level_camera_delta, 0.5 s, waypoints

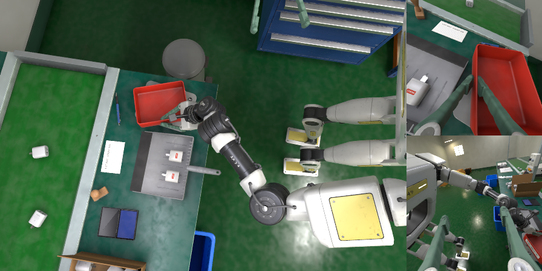R 206 707 445, 11 33 -94, -99 3 -11, 124. L -148 1095 278, -70 71 3, -6 -10 99, 3. Camera 1157, 0 98 20, 100 0 0

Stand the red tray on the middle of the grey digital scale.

R500500500 L500506500500500500525
